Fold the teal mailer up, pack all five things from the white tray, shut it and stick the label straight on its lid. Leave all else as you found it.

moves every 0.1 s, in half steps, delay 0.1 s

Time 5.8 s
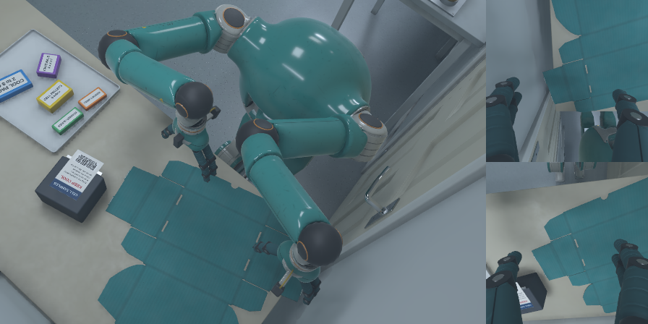C563 R505736368500600501575500434126t500425646i512574647m488574647e462711418 L560728299501600500425501566126t500575645i512426647m488426647e541703363

hold
R500496500 L500494500
R500484500e502482504 L502482501e502484501
R502468501499500502500e504466505 L502468501e505468503
R502456501e506456506 L502456501499500502500e507458504
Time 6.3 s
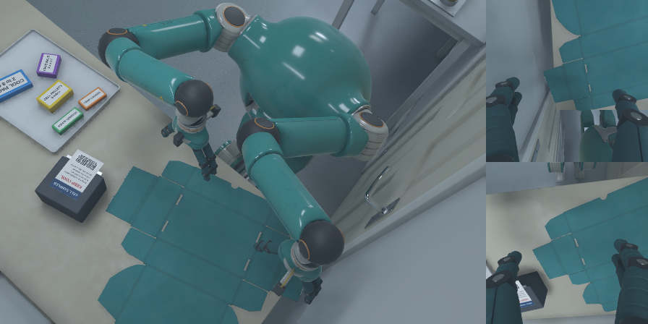C563 R505732368499600500575501434126t500425646i512574647m488574647e462707419 L560723299500600499425501566126t500575645i512426647m488426647e541699363

R502448501e509454505 L502448501499500502500e508454502
R502440501e510448506 L502440501e511446505
R502448501499500502500e509452508 L501448503e510452504
R499456502e508456510 L501456503500500500500e509456505
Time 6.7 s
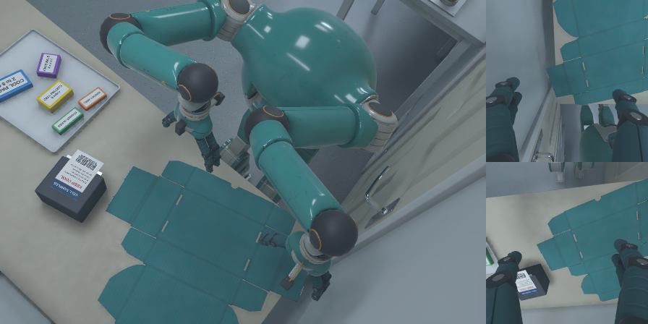C563 R506720368499600500575501434126t500425646i512574647m488574647e464696420 L560711299500600499425501566126t500575645i512426647m488426647e544689363

R499454502e508454510 L500454500499500502500e510454506
R502456501e511456509 L500456500e511456505
R502456501e513456510 L502456501e514458504
R500458500e512458512 L502458501e516458505
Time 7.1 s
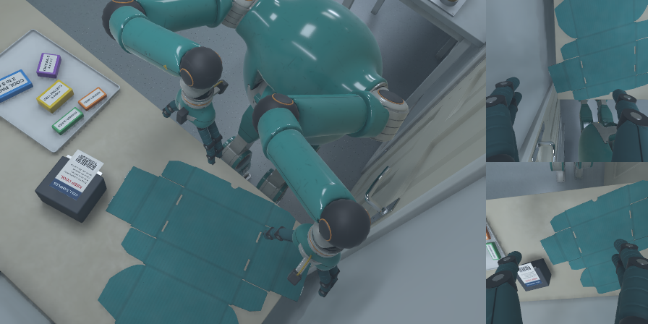C563 R506710369498600499575501434126t500425646i512574647m488574647e467686422 L560701299499600498425501566126t500575645i512426647m488426647e546678364

R500468500e512466512 L500468500e513466506
R500468500e514468511 L500468500e516468505
R500468500e517468515 L498468499e517466506
R498476499e518470516 L498476499e520470505
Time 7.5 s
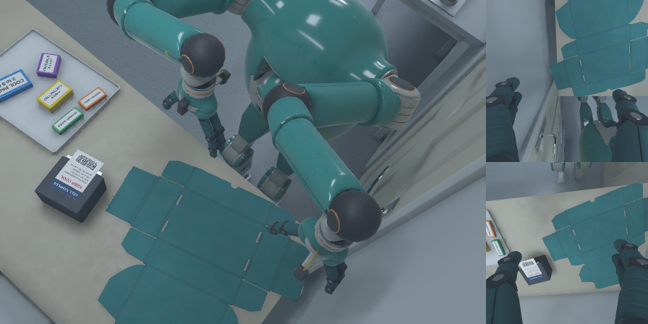C563 R506702369499600500575501434126t500425646i512574647m488574647e470678425 L560693299499600498425501566126t500575645i512426647m488426647e550670365

R498490496501500498500e519476519 L498490496501500498500e523476505
R496504495502500497500 L494506494502500497500
R496510495 L496512495
hold
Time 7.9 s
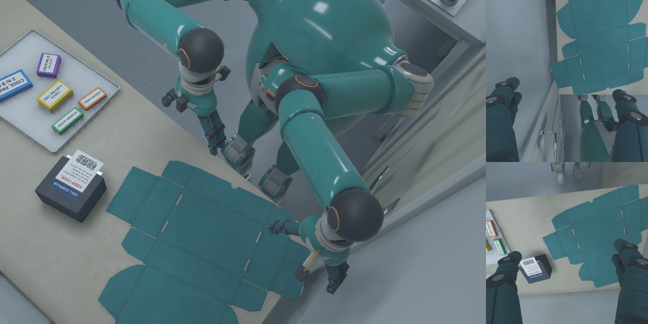C563 R505703368501600501575500434126t500425646i512574647m488574647e473676427 L560695298501600500425501566126t500575645i512426647m488426647e553669365

hold
hold
R478522475496500510500t500503500i500497500m500497500e502486504 Lt500497500i500504500m500504500
R449550441492500516500t500512500i500489500m500489500e508474502 Lt500488500i500512500m500512500
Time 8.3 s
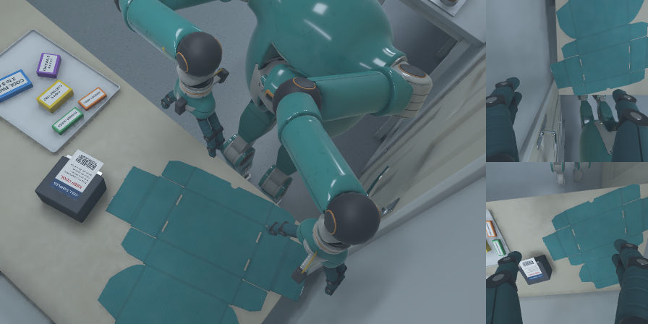C563 R503704366497600500575502434126t500426646i512573647m488573647e473674427 L560693299501600499425501566126t500575646i512427647m488427647e553668365

R438558429491498518500i500488500m500488500e511474497 Lt500488500i500512500m500512500
R437556431490498520500t500510499i500489499m500489499e513492487 Lt500489500i500511500m500511500
R438558432490500520500t500507499i500490499m500490499e513516475 Lt500493500i500511500m500511500
R439558430490500520500t500506500i500489500m500489500e515524472 Lt500494500i500511500m500511500
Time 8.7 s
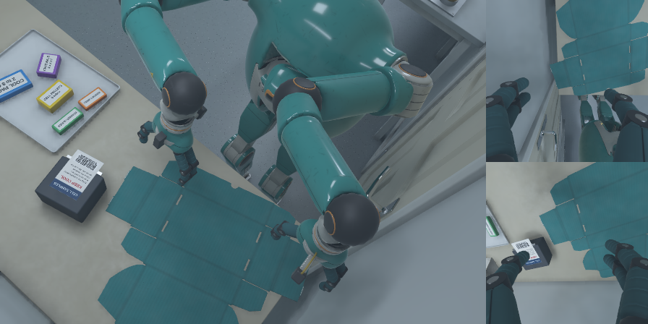C563 R489717350484599494575508434103t500439645i512559647m488559647e476673424 L560693298501600499425501566102t500561646i512441647m488441647e553668366

R439560430490498520500t500506500i500488500m500488500 Lt500495500i500511500m500511500
R439558430489498522500t500506500i500487500m500487500 Lt500494500i500511500m500511500
R439558430487498520500t500507500i500488500m500488500 Lt500493500i500511500m500511500
R441560431489498519500t500508500i500488500m500488500 Lt500492500i500511500m500511500
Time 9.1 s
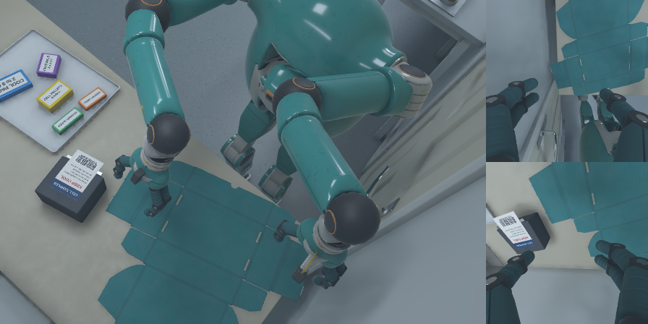C563 R476731335470595487574514434081t500446645i512544646m488544646e481680416 L560693298501600499425501566082t500554646i512455647m488455647e553668366

R439560430490500520500t500509500i500488500m500488500 Lt500491500i500512500m500512500
R444558435490500520500t500509500i500488500m500488500 Lt500491500i500512500m500512500
R466534460t500509500i500488500m500488500 Lt500491500i500512500m500512500
R488510486497498505500t500509500i500488500m500488500 Lt500491500i500512500m500512500
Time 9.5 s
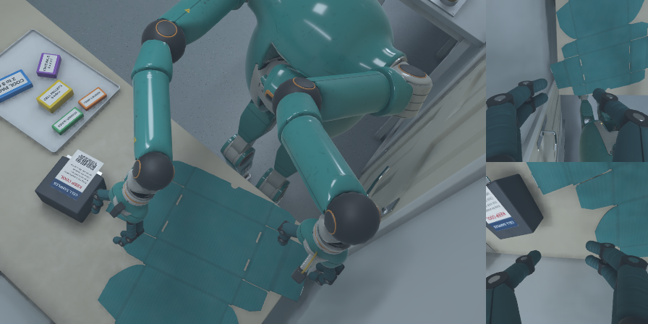C563 R465742322460590482572519433058t500456646i512531647m488531647e489688408 L560693298501600499425501566059t500544646i512468647m488468647e553668365

Rt500512500i500494500m500494500 Lt500490500i500511500m500511500
Rt500512500i500495500m500495500 Lt500488500i500506500m500506500
Rt500512500i500496500m500496500 Lt500488500i500504500m500504500
R500500500t500509500i500499500m500499500 Lt500488500 B500499501
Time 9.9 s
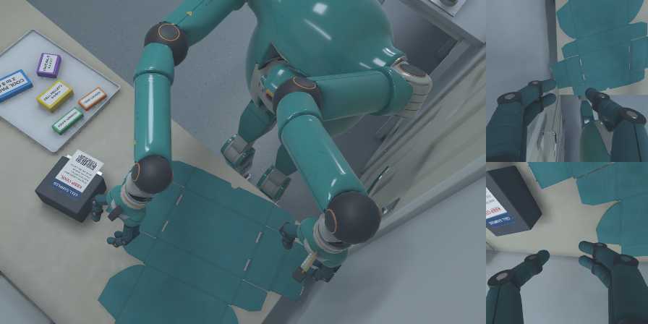C563 R465742322459589481572519434037t500470646i512523647m488523647e489688408 L560693298501600499425501566036t500531646i512477647m488477647e553668366

Rt500505499i500494499m500494499 Lt500494498i500506498m500506498 B499495504
Rt500503500i500499500m500499500 Lt500496500i500501500m500501500 B498490507
Rt500505499i500496499m500496499 Lt500497500 B497484511
Rt500513496i500492497m500492497 B496479515
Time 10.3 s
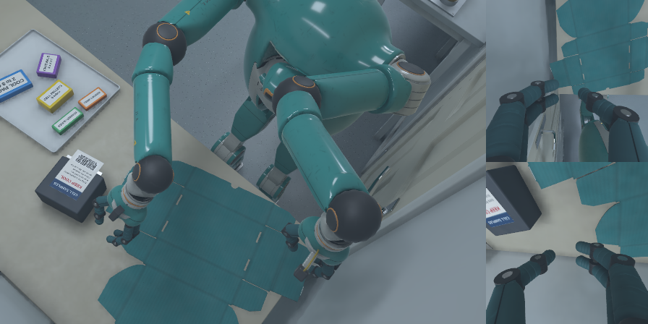C563 R465742323459589481574519435027t500476645i512520646m488520646e487688409 L560693301501600499424501565027t500524646i512480647m488480647e552668368

Rt500501500i500499500m500499500 B495475518
Rt500499501i500503501m500503501 B494472520
B494469523
Rt500498501 B494466525
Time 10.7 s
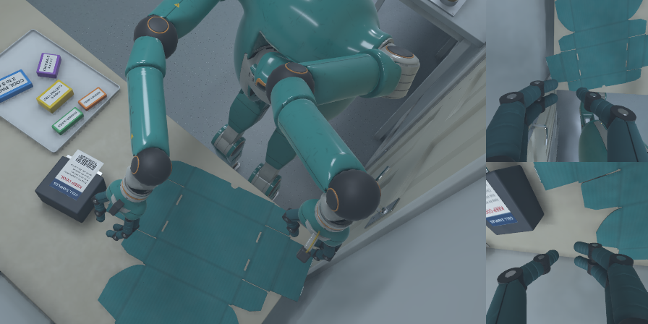C563 R465742325461589478577519440024t500479645i512520646m488520646e482688413 L562693310501600499420501560026t500522646i512479647m488479647e549668376

B494465525
B493464526
B493464526
B494465525
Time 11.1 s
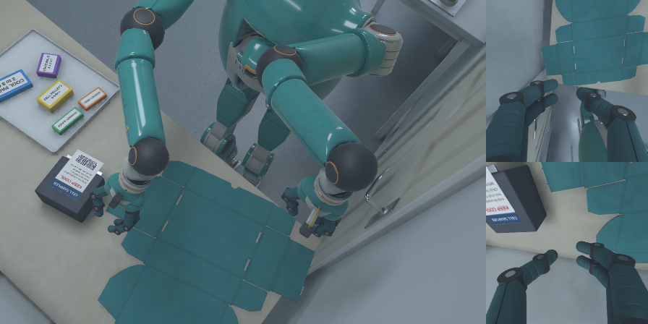C563 R464742329463589475582519446026t500478645i512521646m488521646e474688417 L562693321501600499415501553026t500522646i512479647m488479647e544668386

B494468523
B494470522
B495473520
B496477517
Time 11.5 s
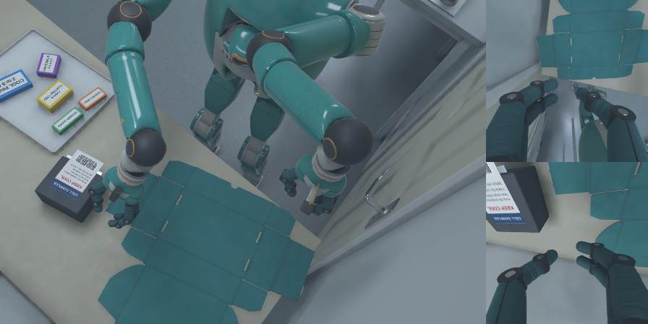C563 R463742331464589472586519452026t500478645i512521646m488521646e468688420 L561693330501600499412501548026t500522646i512479647m488479647e539668394

B496482513
B497487509
B498492506
hold
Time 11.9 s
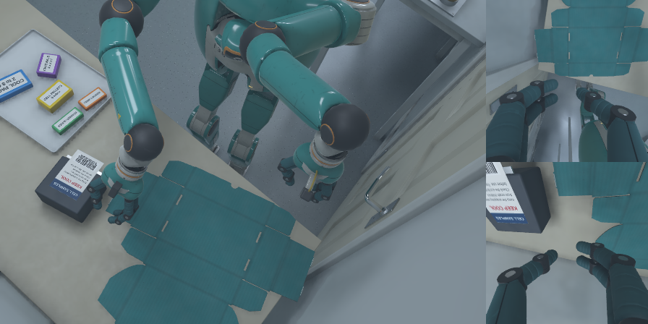C563 R463742333465589471587519455026t500478645i512521646m488521646e464688422 L561693335501600499411501545026t500522646i512479647m488479647e537668397

hold
hold
L501500498
L498494496497500501500
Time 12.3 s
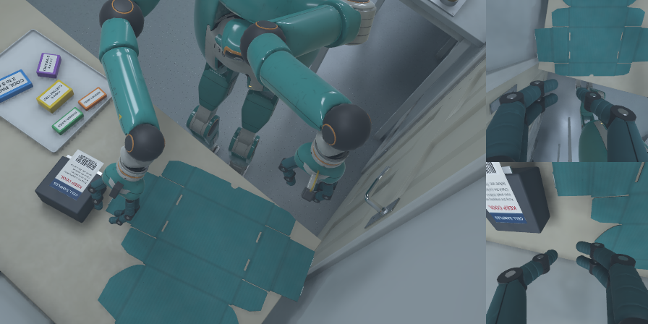C563 R463742332465589471587519455026t500478645i512521646m488521646e465688422 L561693334501600499411501545026t500522646i512479647m488479647e537668397

L497484489493500500500
L497474477486502501500e506500494
L497464470481502500500e506502490
L493456465478502501500e509500489
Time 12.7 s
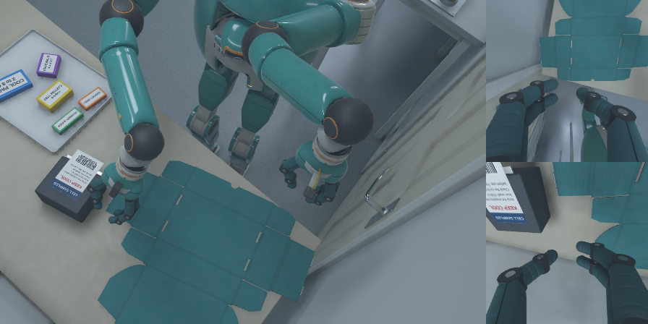C563 R463741333465589471587519455026t500478645i512521646m488521646e465688422 L561688330501599490411505545026t500522646i512479647m488479647e538667396

L491448462474504500500e511500486
L489434460469506500500e514496485
L484432457469508497500e514498485
L479428457467510496500e517498484
